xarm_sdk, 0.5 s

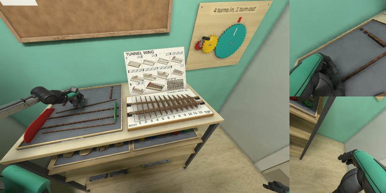R 301 -432 711, 0 0 -100, 100 0 0, 96, tips 15 -12 123, 21 106 124, 4 106 125, -13 107 122, -28 104 102. L 473 529 875, 17 -10 -98, -87 -48 -10, 7, tips 18 -31 107, 18 -63 108, 6 -43 74, -10 -41 65, -22 -39 59. Base. Head 15 30. Camera 155 24 1280, 74 23 -63, 26 -96 -4
right.set_servo_cartesian([301.2, -432.3, 711.1, 179.9, 0.2, 90.0])
right.set_gripper_position(850)
right.move_thumb(15.0, -12.1, 123.0)
right.move_index(21.1, 105.7, 124.2)
right.move_middle(4.0, 106.3, 125.3)
right.move_ring(-12.5, 106.7, 121.6)
right.move_little(-28.1, 104.4, 102.2)
left.set_servo_cartesian([473.2, 528.7, 874.6, -174.3, -9.8, -61.8])
left.set_gripper_position(64)
left.move_thumb(17.9, -30.9, 106.5)
left.move_index(18.2, -62.9, 108.4)
left.move_middle(6.0, -43.2, 74.2)
left.move_ring(-9.9, -41.0, 65.4)
left.move_little(-21.5, -38.9, 59.3)
base.move(0.0, 0.0, 0.0)
head.move(15.5, 30.4)

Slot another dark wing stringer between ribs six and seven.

right.set_servo_cartesian([301.1, -432.4, 711.1, 179.9, 0.1, 90.0])
right.move_thumb(14.9, -12.0, 123.1)
right.move_index(21.1, 105.6, 124.3)
right.move_ring(-12.6, 106.7, 121.6)
left.set_servo_cartesian([437.6, 541.1, 957.7, -174.4, -8.1, -62.3])
left.set_gripper_position(65)
left.move_thumb(17.9, -30.8, 106.5)
left.move_index(18.2, -62.8, 108.3)
left.move_middle(6.0, -43.3, 74.6)
left.move_ring(-9.9, -40.2, 65.7)
left.move_little(-21.6, -39.3, 59.4)
base.move(0.0, 0.1, 0.0)
